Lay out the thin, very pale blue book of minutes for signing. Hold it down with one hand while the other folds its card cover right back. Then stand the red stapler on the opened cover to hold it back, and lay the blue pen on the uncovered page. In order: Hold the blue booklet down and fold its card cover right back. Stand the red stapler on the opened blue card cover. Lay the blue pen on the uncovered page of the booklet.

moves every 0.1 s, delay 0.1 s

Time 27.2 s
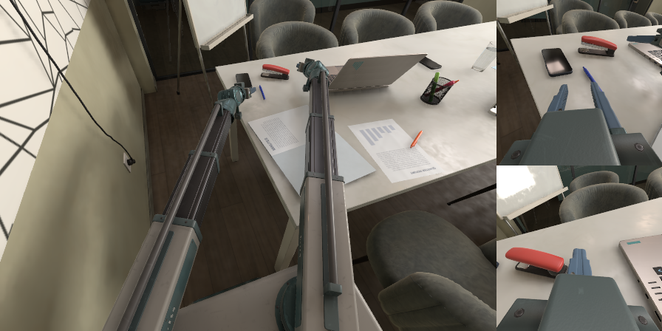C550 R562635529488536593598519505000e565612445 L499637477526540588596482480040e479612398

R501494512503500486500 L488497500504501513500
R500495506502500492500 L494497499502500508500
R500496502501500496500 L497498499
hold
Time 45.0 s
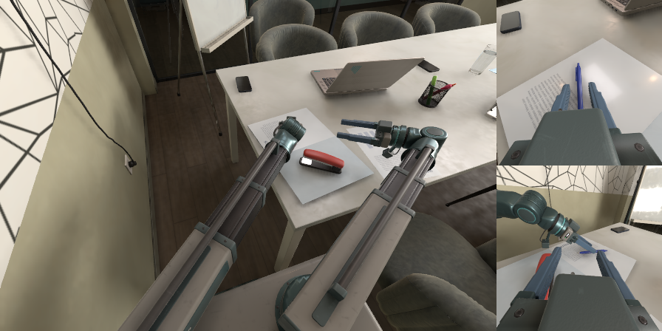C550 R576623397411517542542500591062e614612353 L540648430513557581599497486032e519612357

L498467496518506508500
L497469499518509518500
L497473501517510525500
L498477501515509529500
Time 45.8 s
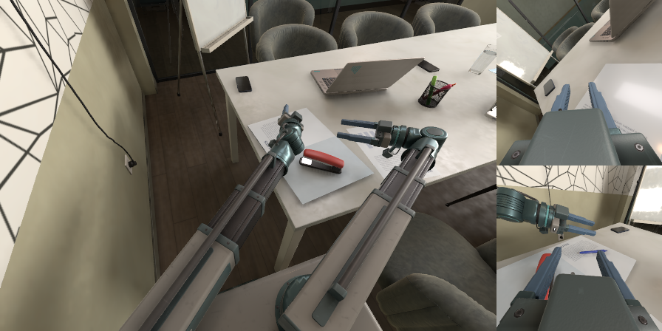C550 R576623397411517542542500591062e614612353 L539627428515524596579556474032e517612347

L502483498511506524500
L501487498509505519500
L500490498506503513500
L500493498504501508500
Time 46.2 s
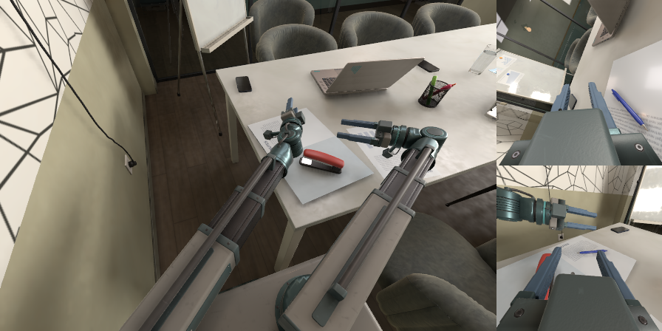C550 R576623397411517542542500591062e614612353 L540621428517514598550584479032e516612346

L501496499502501504500
hold
hold
L499498499
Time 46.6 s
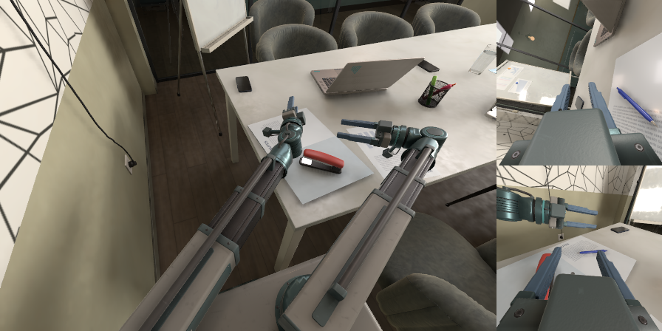C550 R576623397411517542542500591062e614612353 L540620428518512598543588481032e516612345

hold
hold
hold
hold
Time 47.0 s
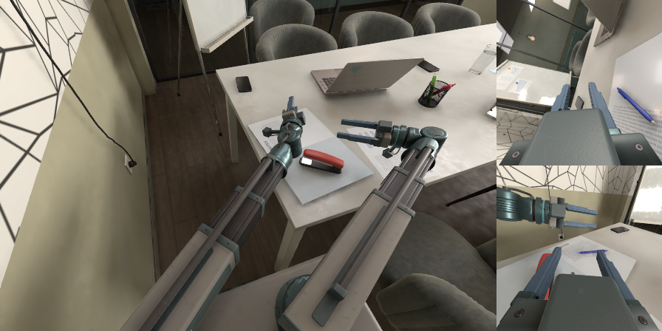C550 R576623397411517542542500591062e614612353 L540620428518512598543588481032e516612345

hold
hold
hold
hold
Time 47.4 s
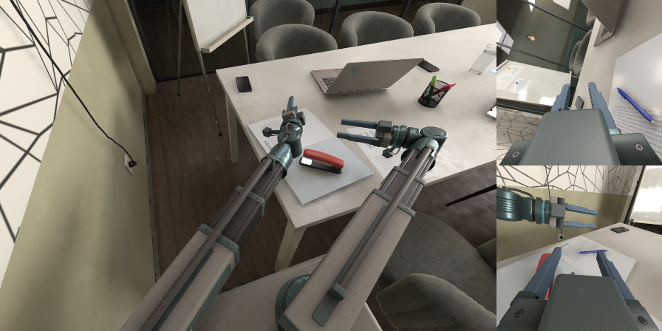C550 R576623397411517542542500591062e614612353 L540620428518512598544588481032e516612345

hold
hold
hold
hold
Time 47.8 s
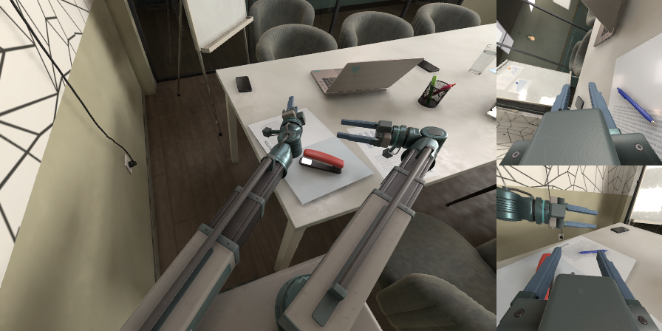C550 R576623397411517542542500591062e614612353 L540620428518512598544588481032e516612345

hold
hold
hold
hold
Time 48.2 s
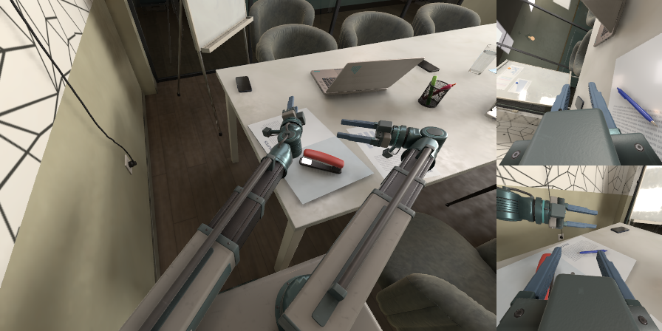C550 R576623397411517542542500591062e614612353 L540620428518512598544588481032e516612345

done
